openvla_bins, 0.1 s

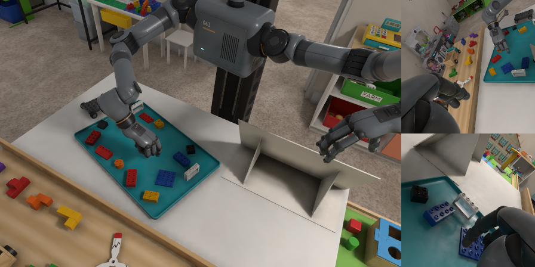R -188 65 984, -6 69 72, 89 36 -27, 33, tips 17 12 124, 27 80 125, 6 44 75, -13 40 67. L 334 31 623, -8 68 73, 100 3 8, 96, tips 17 13 122, 29 -106 123, 6 -107 125, -18 -107 121. Base. Camera 1607, 8 -68 -72

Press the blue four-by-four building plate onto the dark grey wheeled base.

139 138 120 128 125 124 89 128 128 128 128 128 128 128 128 128 128 128 128 128 128 128 128 128 128 255 128 128 128 128 128 128 128 128 128 128 128 128 128 128 128
